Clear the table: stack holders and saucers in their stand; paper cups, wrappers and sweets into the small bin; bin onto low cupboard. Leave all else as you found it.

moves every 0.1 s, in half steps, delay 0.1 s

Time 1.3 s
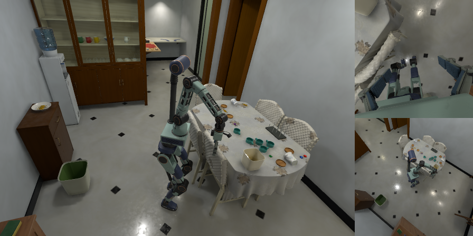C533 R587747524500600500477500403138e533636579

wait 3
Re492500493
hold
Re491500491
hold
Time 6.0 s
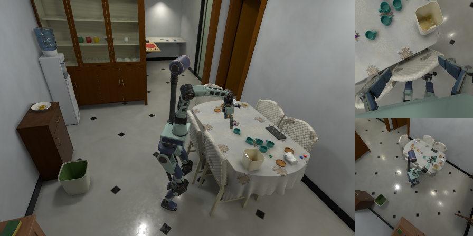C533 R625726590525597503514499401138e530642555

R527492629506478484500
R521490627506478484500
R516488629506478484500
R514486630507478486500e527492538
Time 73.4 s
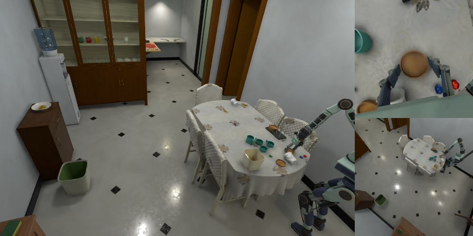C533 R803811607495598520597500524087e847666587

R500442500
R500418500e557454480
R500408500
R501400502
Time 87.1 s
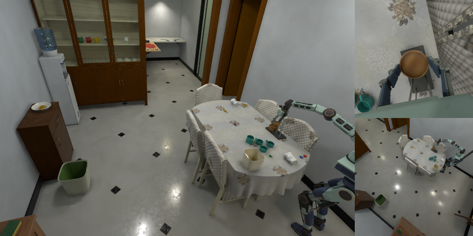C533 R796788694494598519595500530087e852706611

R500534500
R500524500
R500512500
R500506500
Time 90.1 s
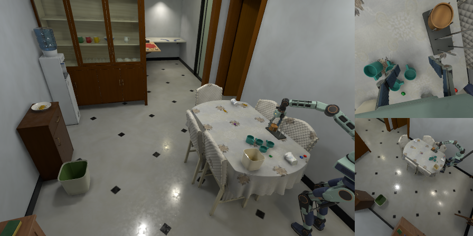C533 R766771651498600506597500523094e841688600

R476526396490504498500e495480485
R479554417493504499500e490498493
R488580450e487520506
R495594480
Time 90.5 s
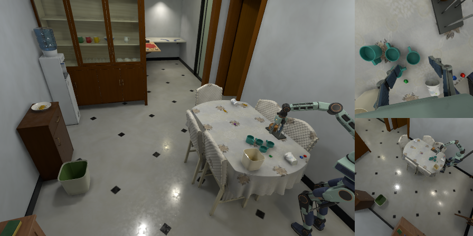C533 R761776628499600501598500520094e840683596

R501580497
R500558500
R500534500
R500522500
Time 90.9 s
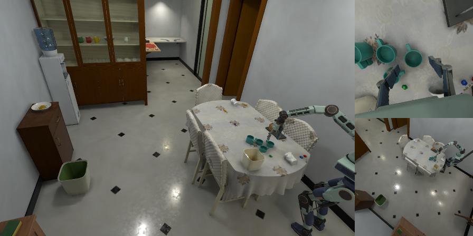C533 R761793626500600500598500519094e837690598

R500512500
hold
hold
hold
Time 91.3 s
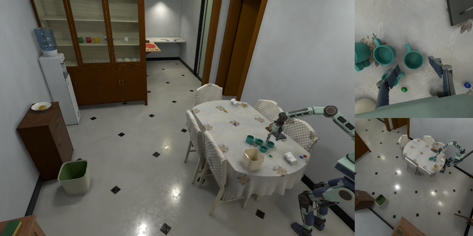C533 R761797626500600500598500520094e836691598

R500514500498490501500
R500530500497480499500
R498540501499482498500
R497542499500490500500
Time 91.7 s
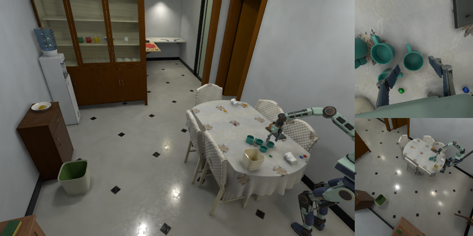C533 R761801626500600499596500528094e836694599

R500536500
R502530499500498500472
R500516500
hold
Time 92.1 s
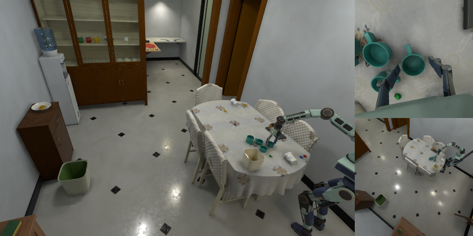C533 R761808626500600499595500532090e834698600

R500502500e503504503
Re503504503
hold
hold
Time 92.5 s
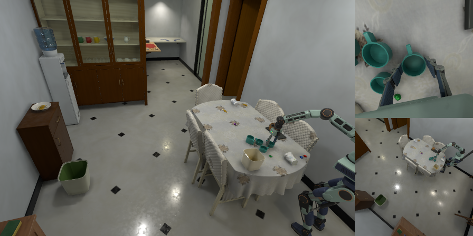C533 R761808626500600499595500532072e834699600

R500502500500502500492
hold
hold
R500476500
R500448500
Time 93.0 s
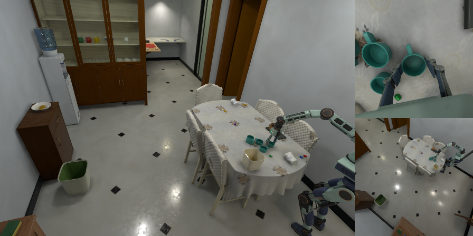C533 R761808626500600499595500531072e834699600

R500422500
R501414502e518458492
R505408506500504500500e521458493
R514410516500512500500
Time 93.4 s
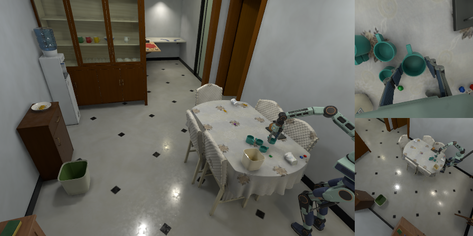C533 R761794626500600500595500531072e837691599

R529418529500526500500
R547426544499538498500
R564440561497552499500
R573450572498564501500
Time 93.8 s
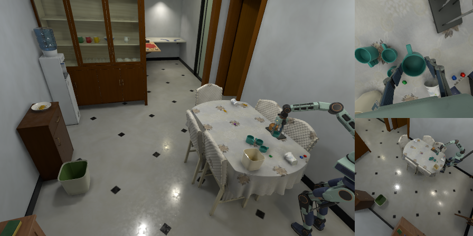C533 R767776632500600500599500513072e844681597

R577458577500566500500e544482508
R577458577499566498500
R580460578499568498500
R579460576500568500500
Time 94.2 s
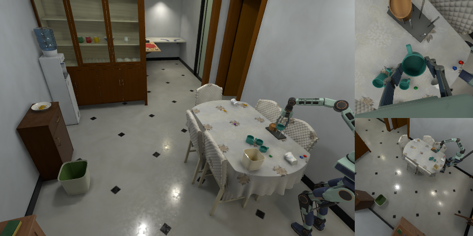C533 R783765648499600499593500464072e853677599

R575466571502564499500
R568474566501558497500
R550492550499544498500
R533508533500528500500e513514514
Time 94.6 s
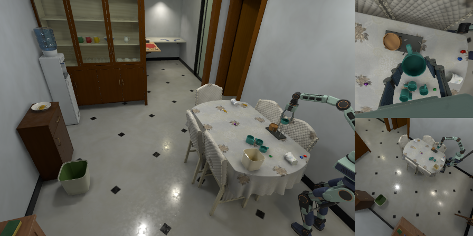C533 R799758664499600500565500424072e858676600

R519516518502514499500
R508514507502506499500
R501510502
hold
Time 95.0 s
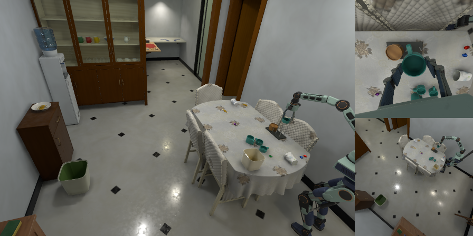C533 R804760669499600500554500416072e860678602

hold
hold
R503518501
R505536502
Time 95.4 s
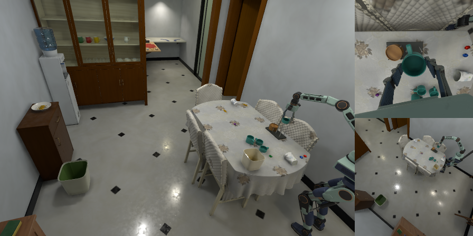C533 R804761669499600500554500416072e859678602

R503544501
R500540500
R500542500
R500552500
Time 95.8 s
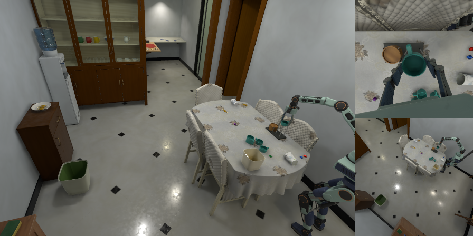C533 R805770669500600500554500416072e860681603

R500566500
R500578500
R500582500e499536518
R500584500e499540518
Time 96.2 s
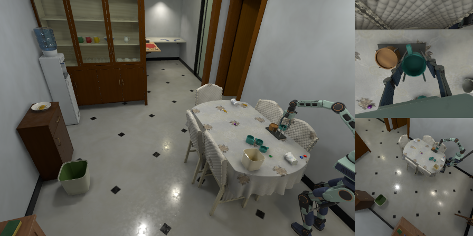C533 R805785669500600500554500416072e859686606

R500578500e496538515
R500568500e497534512
R500548500
R500528500
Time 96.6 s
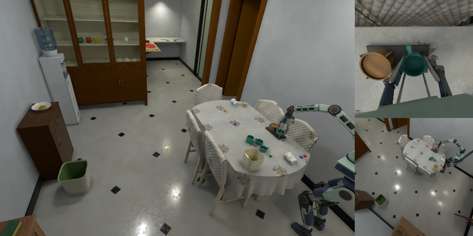C533 R805801669500600500554500416072e858694609

R500514500
R500510500
hold
hold
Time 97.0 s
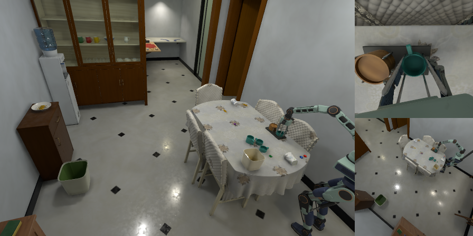C533 R805804669499600500554500416072e857697610

R500500500
hold
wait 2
R500502500500500500510
hold
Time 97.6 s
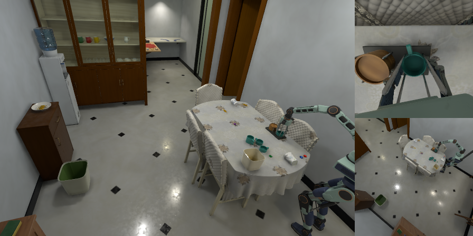C533 R805804669499600500554500416072e857696610

hold
hold
hold
hold
R500468500
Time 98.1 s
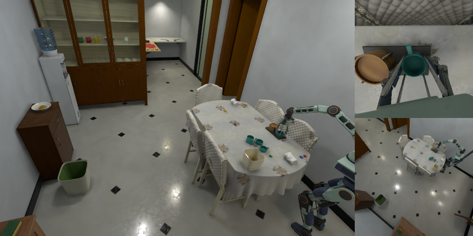C533 R805804669499600500554500416082e857697610

R499432498
R500400500
R499386498
R492378497499494498500e505452478
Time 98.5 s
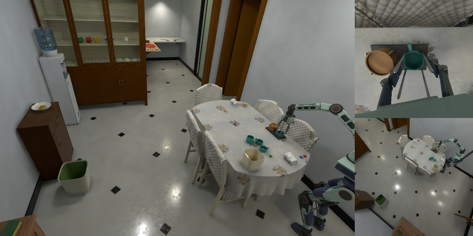C533 R805792669499600500554501416082e859689608

R477390489499486498503e495466480
R443430471503468497500e471480480
R410476454504450494504
R395516445505442491500
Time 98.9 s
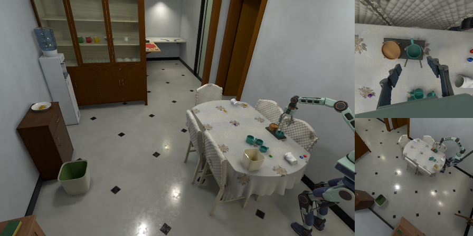C533 R799769666500600502564501423085e857681603

R395534445507440492500
R398540446509440496500
R395540445508440498504e443528487
R396540447508442498500e444532484
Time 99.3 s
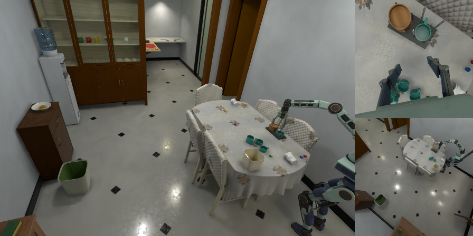C533 R774776652504600508593500464088e839686598

R396540447509442500500e442532480
R395538445509442500500e443534476
R399538448510444502504e445536477
R407542453510448502500e452538478
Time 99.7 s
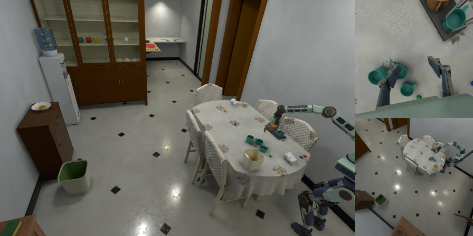C533 R754783642500599514600500503090e830692594

R422542459508456503500
R444540471505468502500
R467534487503482503500
R484526494502492504500
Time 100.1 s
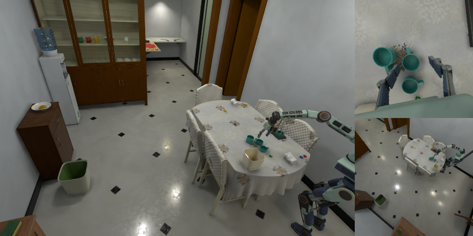C533 R737792633494598519594499535094e820701589

R495518498501496502500
R499510498
hold
hold
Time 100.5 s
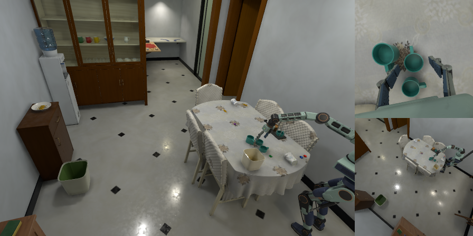C533 R735797632492598519592499540094e819703589

hold
R498514501498490501500
R497528499499482503500
R499536498501484502500
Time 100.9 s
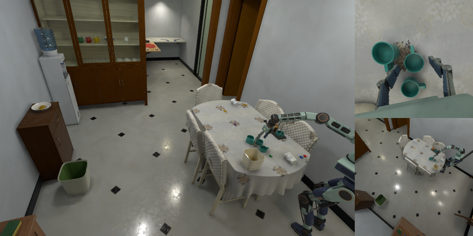C533 R734799632491598518590500544094e819704589

R499536498500490500500
R499532498
R500526500500498500473
R500514500
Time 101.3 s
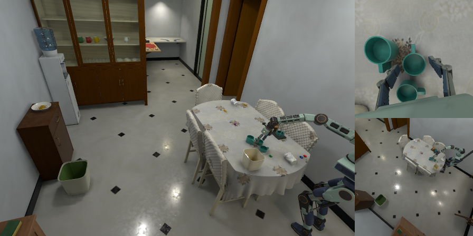C533 R734806631490598518587500550094e819708590

R500506500
R500502500
hold
R500502500500500500494
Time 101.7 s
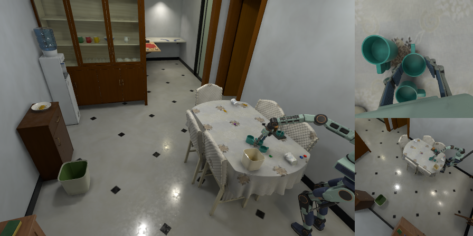C533 R734807631489598518587500550071e819709591

hold
R503496501
R506474504500504500500
R512446508500510500500
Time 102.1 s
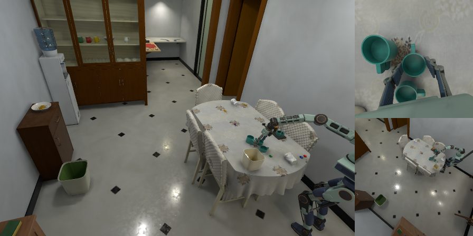C533 R734807632490598518587500550071e819708591

R535426519500526500500e529448511
R562422533500542500500e542436514
R585424545498558501500
R599432551497568499500
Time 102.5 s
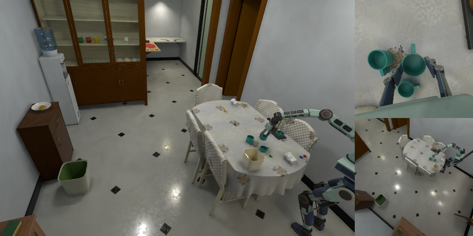C533 R744791637493598520596501527071e825697592

R602438554497570499500
R605438555499572498500
R607438554499574498500e540464506
R605438555499574498500e539472508
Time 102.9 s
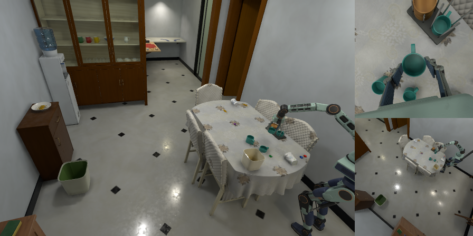C533 R766777649504598520597501474071e835684594

R603440556499572498500e536478507
R603440556499572498500
R601442552499570498500
R596450550499566498500
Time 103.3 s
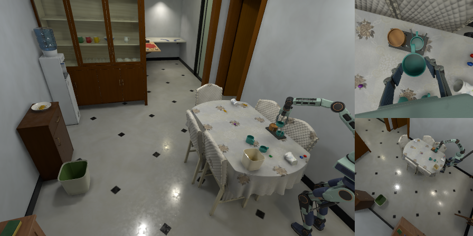C533 R789764661514598515569501427071e844678595

R576472540499552498500
R549496526499534498500
R526510514501518497500
R511512506502508499500
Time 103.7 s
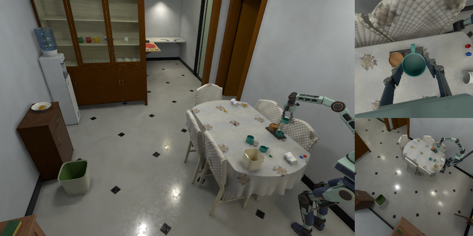C533 R803759669519598508540500408071e848679598

R503510501
R500506500
R500502500
R500500500500500500500
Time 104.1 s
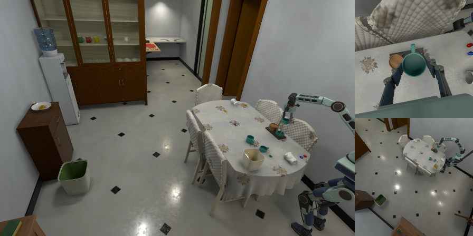C533 R804761669519598508538500408071e848679598

hold
hold
R500512500
R500524500
R500532500
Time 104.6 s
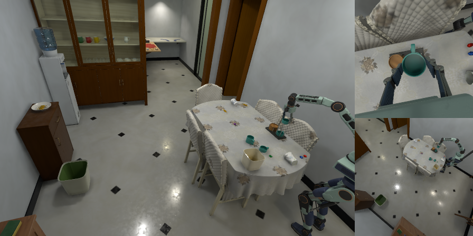C533 R804762669519598508538500408071e848679598

R500536500
R500544500e503516512
R500554500
R500570500
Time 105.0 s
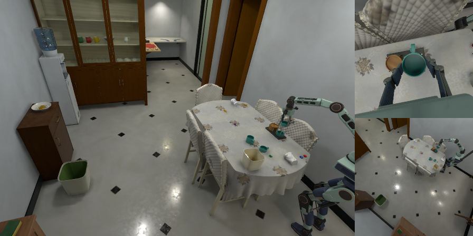C533 R804773669519598508538500408071e848683601

R500580500
R500582500
R500572500
R500552500
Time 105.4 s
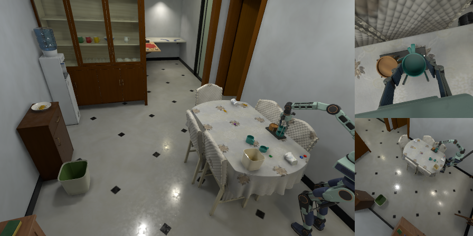C533 R804788669519598508538500408071e847688603

R500532500
R500516500
R500512500
hold
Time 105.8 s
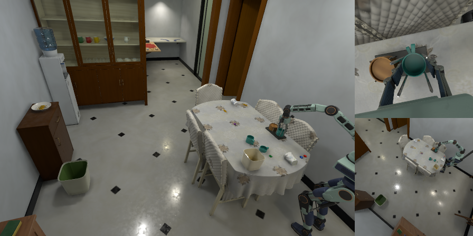C533 R804795669519598508538501408071e846692604

hold
R500500500500500500511
hold
hold
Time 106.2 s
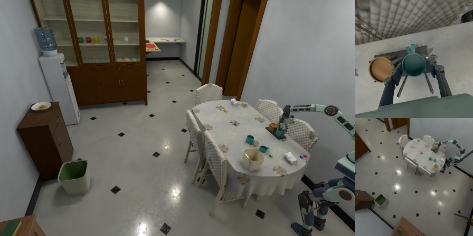C533 R804795669519598508538500408075e846693604

hold
hold
hold
R500464500
R500426500e514466491
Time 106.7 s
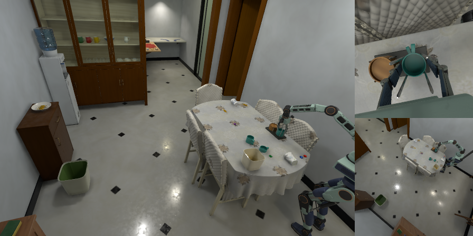C533 R804795669519598508538500408082e846693604

R500394500e516456486
R497384497e509456481
R471404476499502503500
R447442452497502503503
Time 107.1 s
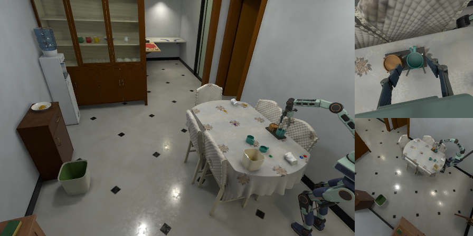C533 R803772668518598509538501408082e848683601

R425490433495502504500
R411522422496502506503
R403536415496502506500
R403536415497504508500e459510484
